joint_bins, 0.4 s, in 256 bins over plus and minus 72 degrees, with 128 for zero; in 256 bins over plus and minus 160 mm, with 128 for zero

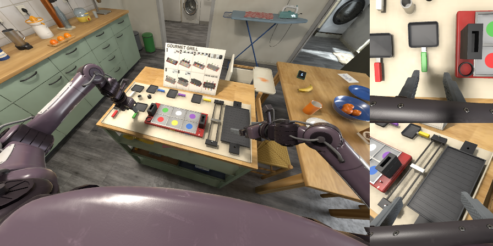R joints 1 61 -7 124 -56 -28 -99, 491 -233 146, 58 30 -76, 44 -90 -1, 110. L joints 46 56 -39 83 -83 -28 -93, 560 379 110, 26 0 -96, -23 -97 -6, 44. Torso joints 814. Base. Head 7 55. Camera 129 10 654, 57 7 -82, 13 -99 0

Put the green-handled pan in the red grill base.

131 127 126 127 126 125 129 255 154 109 97 78 132 140 120 102 128 128 128 128 128 128
